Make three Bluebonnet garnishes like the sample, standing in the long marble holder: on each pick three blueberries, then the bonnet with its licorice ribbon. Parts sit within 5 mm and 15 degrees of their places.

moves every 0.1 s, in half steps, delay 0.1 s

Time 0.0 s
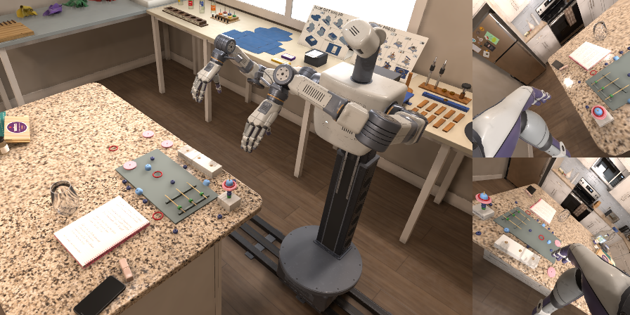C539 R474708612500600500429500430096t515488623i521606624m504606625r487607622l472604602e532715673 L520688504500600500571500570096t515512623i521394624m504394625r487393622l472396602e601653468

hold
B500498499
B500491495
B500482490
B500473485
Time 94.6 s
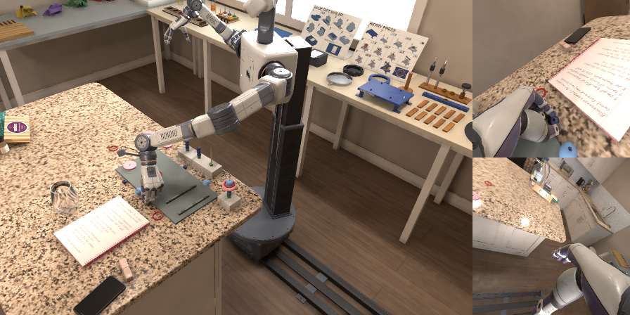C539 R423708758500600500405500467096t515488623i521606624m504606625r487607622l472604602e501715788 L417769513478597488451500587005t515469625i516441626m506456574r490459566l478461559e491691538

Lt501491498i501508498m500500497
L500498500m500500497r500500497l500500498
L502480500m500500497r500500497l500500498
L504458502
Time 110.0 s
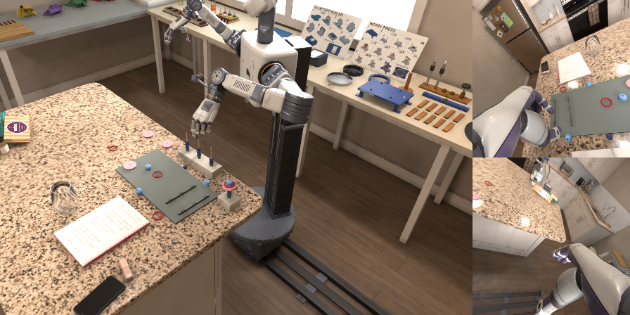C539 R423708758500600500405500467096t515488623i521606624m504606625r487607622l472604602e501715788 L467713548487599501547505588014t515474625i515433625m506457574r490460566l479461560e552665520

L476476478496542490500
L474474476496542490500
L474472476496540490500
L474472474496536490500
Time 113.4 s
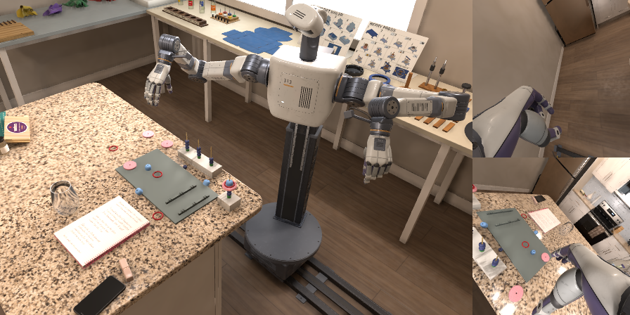C539 R427708600500600500460500408096t515488623i521606624m504606625r487607622l472604602e457714679 L612703477500600500516500599014t515474625i515433625m506457574r490460566l479461560e692668536

B509520552
B508516544
B507512534
B505508525
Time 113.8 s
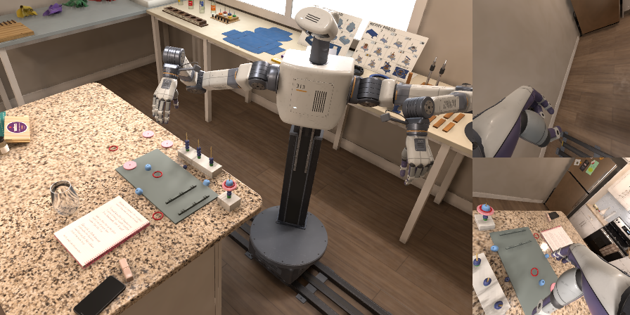C539 R440708570500600500475500403096t515488623i521606624m504606625r487607622l472604602e457714652 L642703478499600500500500600014t515474625i515433625m506457574r490460566l479461560e711668548

B503505515
hold
hold
hold
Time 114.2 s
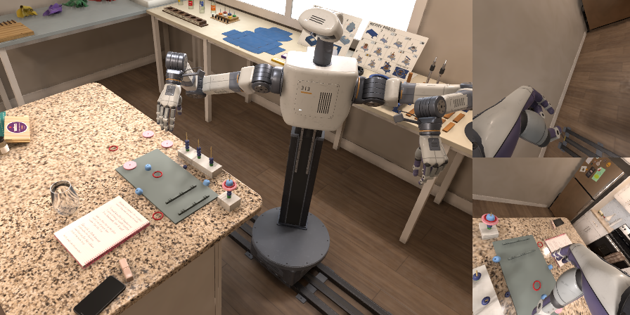C539 R444708561500600500480500402096t515488623i521606624m504606625r487607622l472604602e458714643 L651703479500600500495500600014t515474625i515433625m506457574r490460566l479461560e716668552

hold
hold
hold
hold
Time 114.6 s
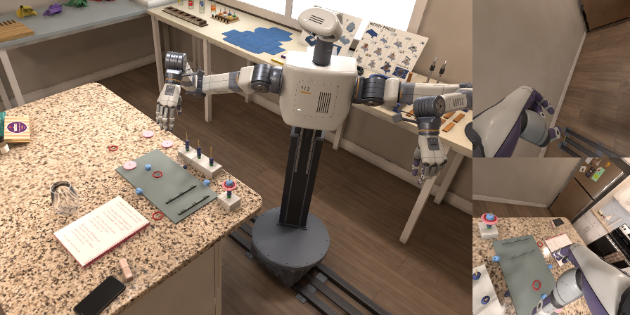C539 R443708561500600500479500402096t515488623i521606624m504606625r487607622l472604602e458715644 L650703479500600500495500600014t515474625i515433625m506457574r490460566l479461560e716668552

Ri499500500m500490500r500497501
Ri497500500m500466493r500476499l501488505
Ri495500500m501446471r501442481l504457504
Ri495500500m502453457r502441455l507438480
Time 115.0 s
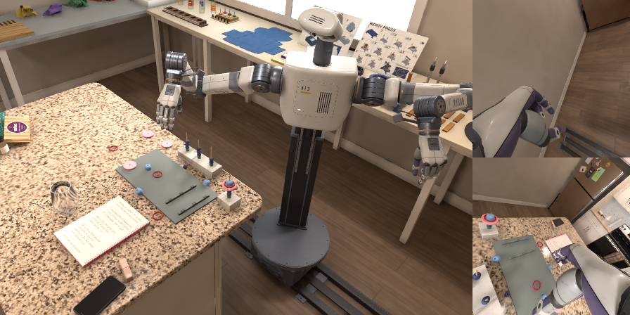C539 R444708561500600500479500402095t515488623i520606624m504591624r487598623l472601604e458715644 L650703479500600500495500600014t515474625i515433625m506457574r490460566l479461560e716668552

Rm501475463r502465451l505452456
Rr501491469l502480458
Rm501498493r501499490l501499479
Rm501500495r501500498l501501495
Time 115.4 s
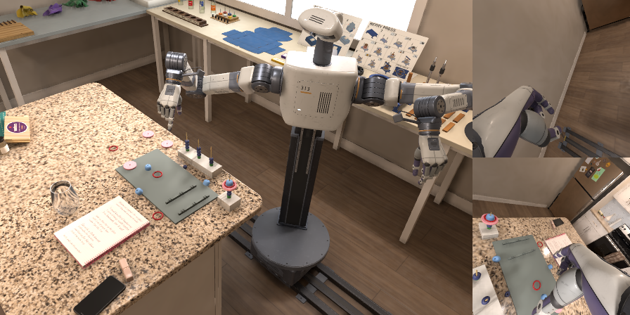C539 R444708561500600500479500402072t515488623i515605624m506544579r489540572l478537568e458715644 L650703479500600500495500600014t515474625i515433625m506457574r490460566l479461560e716668552

Rm500500496r500500498l501500498
Rr500500498
Rr500500498l500500498
R500502500t500503501i500494501r500501497l500501498
R500518500500494498500t500512502i500483502r500501498
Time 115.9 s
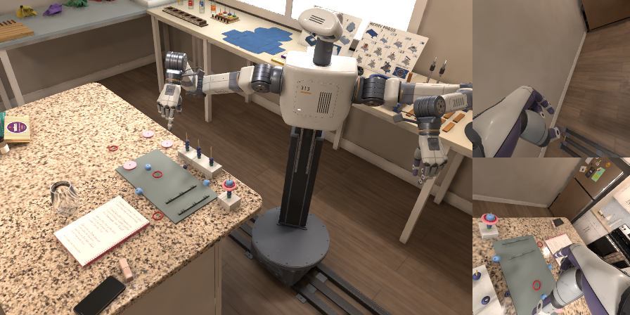C539 R444708561500600500479500402072t515488623i515605624m506543574r490539568l479538561e458715644 L650703479500600500495500600014t515474625i515433625m506457574r490460566l479461560e716668552

R500542500500486496500t500511501i500484501
R500564500502476494500t500512500i500487500
R500574500502468492500t500509500i500488500
R500576498502464490500t500511500i500487500
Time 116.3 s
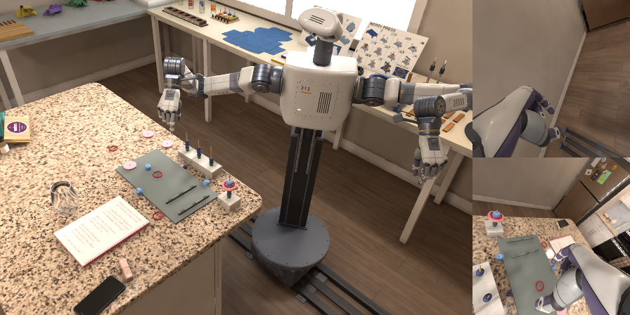C539 R444714561502600501488501401050t515501625i515587625m506543574r490540566l479539560e460718645 L650703479500600500495500600014t515474625i515433625m506457574r490460566l479461560e716668552

R500572498502462490500t500512500i500488500
R500566498504462490500t500510500i500493500
R500562500502462490500t500510500i500495500e500498502
R500560500502462490500t500509500i500496500
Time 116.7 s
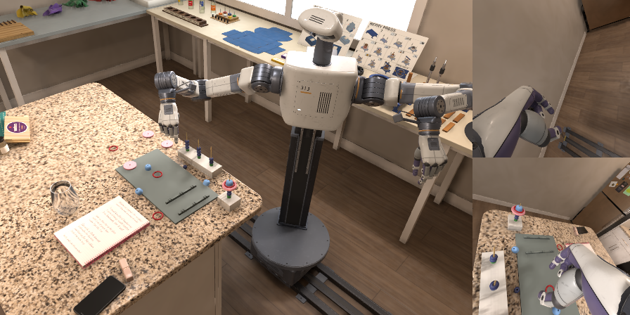C539 R444729561508600504513503401029t515514625i515573625m506543574r490540566l479539560e462721646 L650703479500600500495500600014t515474625i515433625m506457574r490460566l479461560e716668552

R500562500502462490500t500500499
R502562500504462490500t501512497i502484496m500500498r500500498l500500499
R502564502504462490500t500503499i500497499m500501500r500500499l501500500
R504564502502462490500t501517497i502487496m500500499r500500498l500500499
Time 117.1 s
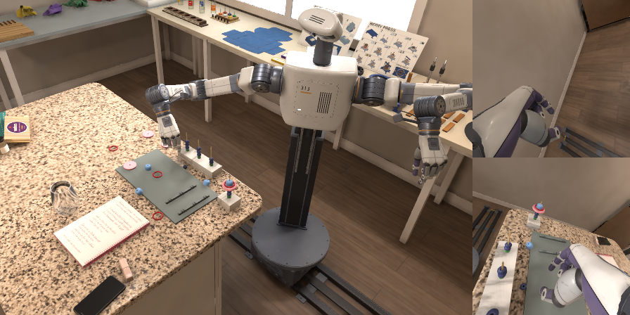C539 R444741561513599509538503408018t515522624i516566625m506543573r490540566l479539559e461720645 L650703479500600500495500600014t515474625i515433625m506457574r490460566l479461560e716668552

R506568504502462490500t500498501i499505501m500500501r500500501l500500501
R508570506502464490500t500509498i500493498m500500499r500500499l500500499
R508568508502468492500t499493502i498510503m500500501r500500501l500500501
R510558508502476494500e492494488
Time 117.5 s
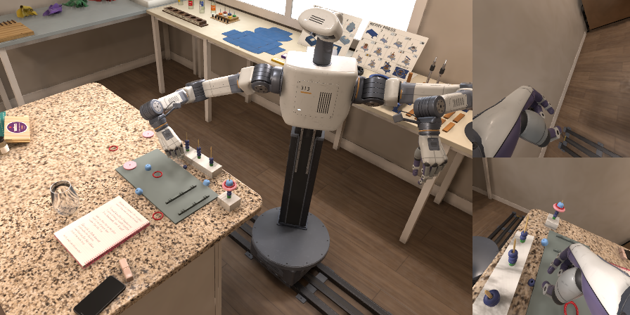C539 R446754562517597515560501420007t516530623i516561623m506543573r490540565l479539559e459719642 L650703479500600500495500600014t515474625i515433625m506457574r490460566l479461560e716668552

R510544508502484496500
R508526506502492498500
hold
R500502500
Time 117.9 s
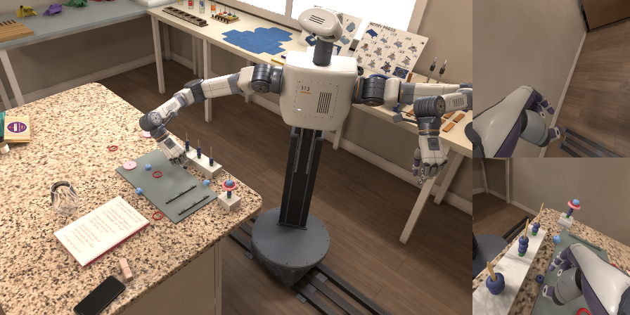C539 R447763564518597518570500429016t515525624i515568626m506543574r490540566l478539560e458719640 L650703479500600500495500600014t515474625i515433625m506457574r490460566l479461560e716668552

hold
hold
R504512506
R510526510
R512532512
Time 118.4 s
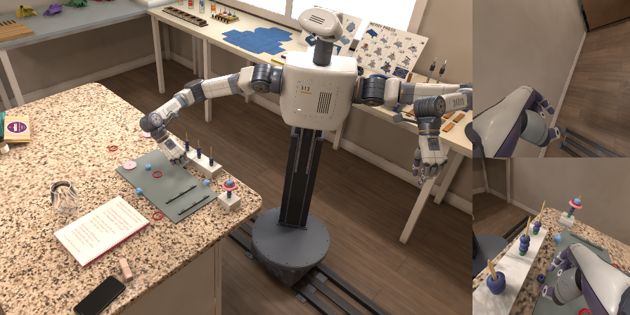C539 R448764564518597519570501429016t515525624i515569626m506543574r490540566l478539560e458719640 L650703479500600500495500600014t515474625i515433625m506457574r490460566l479461560e716668552

R508526508t500506500i500494500
R504516504
Rt500506500i500493500
R500502500t500505500i501493500
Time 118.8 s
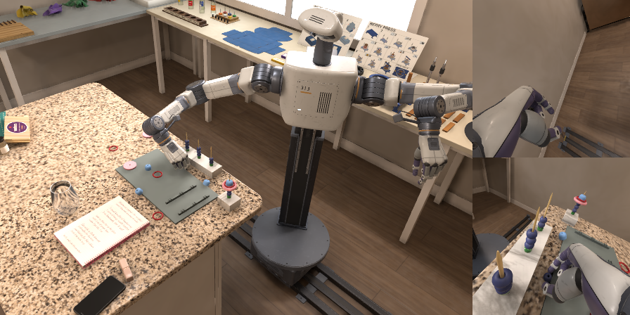C539 R449769566518597518570500429009t515530624i515564626m506543574r490540566l478539560e460721642 L650703479500600500495500600014t515474625i515433625m506457574r490460566l479461560e716668552

Rt500504500i501493500
Rt500502499i500496499
Rt501506498i501493497m500500498r500500498l500500498
Rm500500497r500500497l501500497
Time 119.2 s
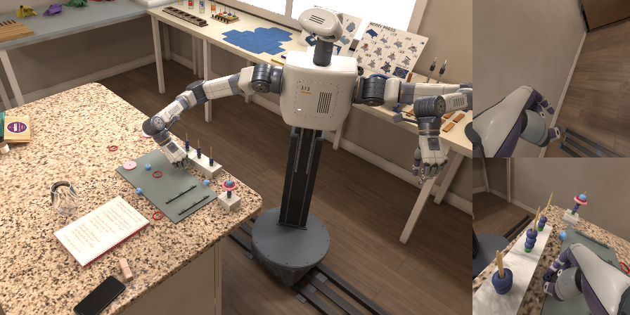C539 R449769566518597518570500429006t515531625i515560626m506543574r490540566l478539560e460721642 L650703479500600500495500600014t515474625i515433625m506457574r490460566l479461560e716668552

R500490500t501509498i501493498m500500497r500500497
R502468500t501508498m500500497r500500497l501501497
R508438498
R518414496m500500497r500501497l500500498
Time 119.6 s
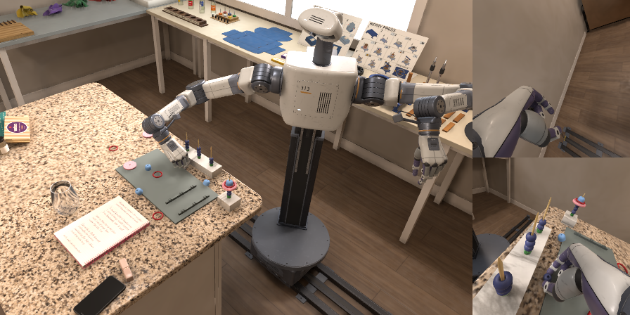C539 R449765566518597518570500429005t515532624i516559626m506544570r490540562l479540556e460721642 L650703479500600500495500600014t515474625i515433625m506457574r490460566l479461560e716668552

R534402494m500500497l500501498e494482506
R550398490e494484504
R566402488e494486500
R578410486e494490496
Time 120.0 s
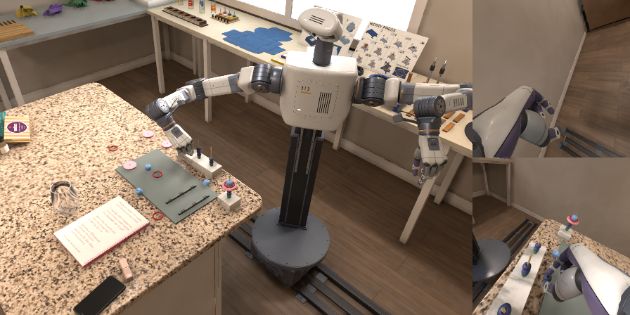C539 R457747564518597518570501429005t515532624i516559626m506544567r490541560l479541554e459718643 L650703479500600500495500600014t515474625i515433625m506457574r490460566l479461560e716668552

R584426485500500498500e494490494
R584442485
R572460486
R554478490
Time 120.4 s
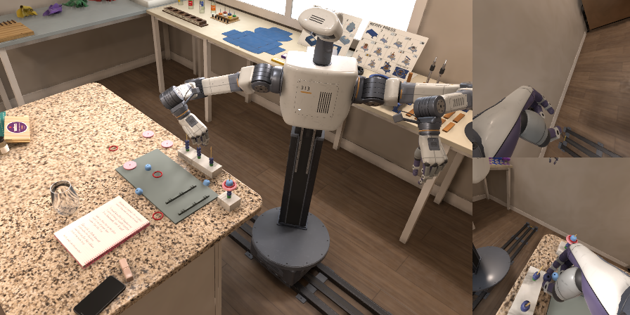C539 R473733561518597518570500429005t515532624i516559626m506544567r490541560l479541554e458716642 L650703479500600500495500600014t515474625i515433625m506457574r490460566l479461560e716668552

R532492494
R516500498
hold
hold
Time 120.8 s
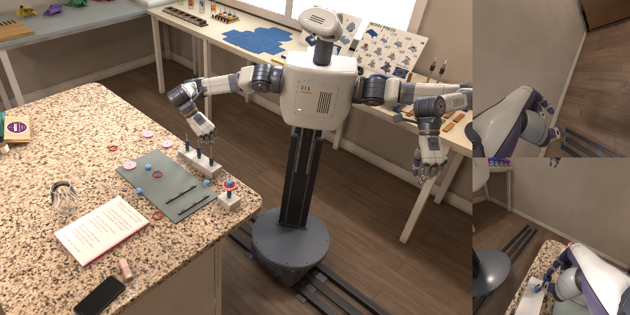C539 R479731561518597518570500429005t515532624i516559626m506544567r490541560l479541554e457716641 L650703479500600500495500600014t515474625i515433625m506457574r490460566l479461560e716668552

hold
R498512498
R498526496500500498500
R498536496
R498540498
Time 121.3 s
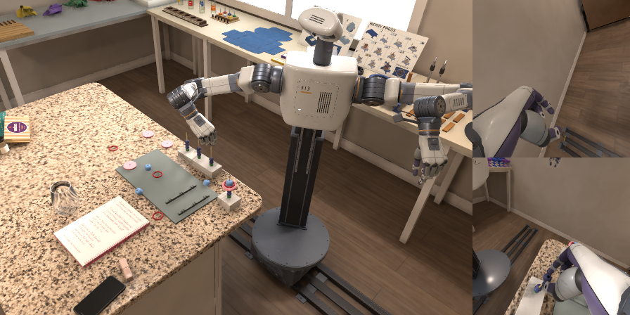C539 R479733560519596518570500429005t515532624i516559626m506544567r490541560l479541554e458717642 L650703479500600500495500600014t515474625i515433625m506457574r490460566l479461560e716668552

R500550500e508508512
R500562500
R500558502
R500546500t501505499i501495499m500500499r500501499
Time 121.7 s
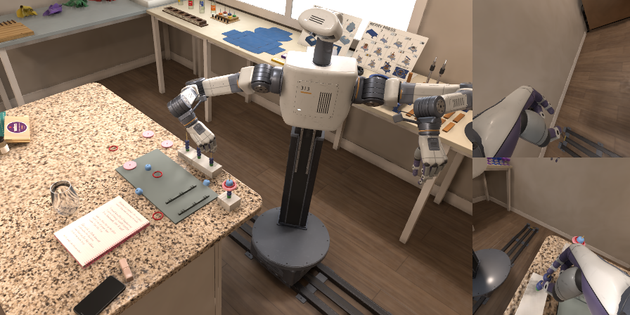C539 R478743560519596519570500429005t515532624i516559626m506544567r490541560l479541554e459718644 L650703479500600500495500600014t515474625i515433625m506457574r490460566l479461560e716668552

R500526500t500502500i500498500m500500499r500501500
R500512500t500499500i500501500m500500501r500499500
Rt500497500i499503500m500500501r500499500
Rt500495499i499505499
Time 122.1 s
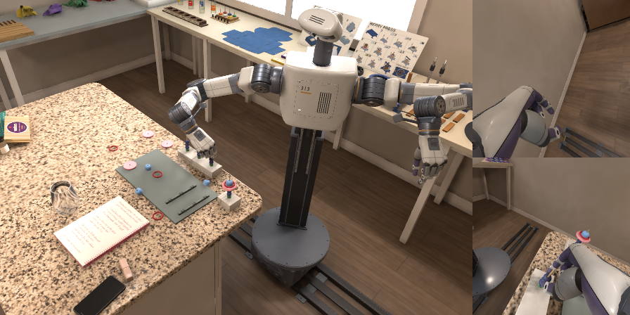C539 R478749560519596518570499429006t515531625i515560626m506544567r491541559l479541553e461720645 L650703479500600500495500600014t515474625i515433625m506457574r490460566l479461560e716668552

R500500500t500494500i499508499m500500502r500500502l500499502
Rt500497500i500505499r500500504
Rm500501503
R500486500t500501500m500500502r499500504l500500502
